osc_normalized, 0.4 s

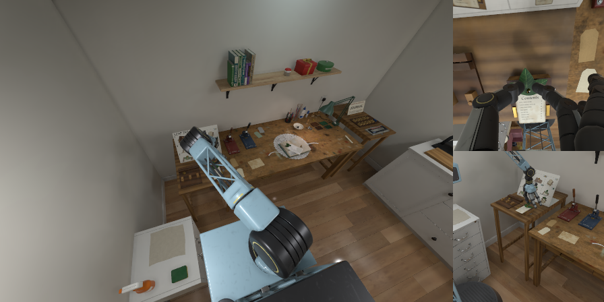R 840 37 927, 2 0 -100, -13 -99 0, 13, tips 0 -20 176, 30 116 164, 0 17 178, -30 116 164. Base. Camera 15 180 2041, 63 -20 -75, -30 -95 0

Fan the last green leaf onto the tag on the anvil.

[-0.051, -0.018, -0.038, 0.000, 0.000, 0.000, 1.00, 0.000, 0.000, 0.000, 0.000, 0.000, 0.000, 0.000, 0.000, 0.000, 0.000, 0.000, 0.000, 0.000, 0.000, 0.000]
